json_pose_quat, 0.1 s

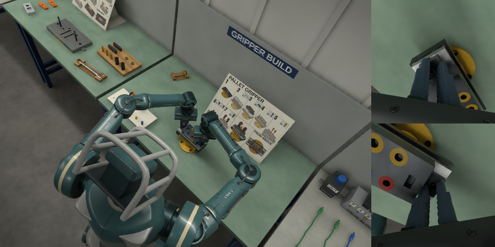R 526 -102 106, 0 0 -100, 43 -90 0, 11. L 577 27 104, 0 0 -100, 44 -90 -1, 11. Base. Camera -185 -212 1253, 55 17 -82, 44 -89 11
{"right": {"position": [0.526, -0.102, 0.106], "rotation": [0.000, -0.975, -0.223, -0.001], "gripper": 0.011}, "left": {"position": [0.577, 0.027, 0.104], "rotation": [0.003, -0.974, -0.225, 0.002], "gripper": 0.011}, "base": [0.000, 0.000, 0.000]}

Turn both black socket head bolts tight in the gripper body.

{"right": {"position": [0.526, -0.102, 0.105], "rotation": [0.002, -0.962, -0.274, 0.003], "gripper": 0.023}, "left": {"position": [0.578, 0.027, 0.104], "rotation": [0.003, -0.963, -0.271, 0.002], "gripper": 0.023}}
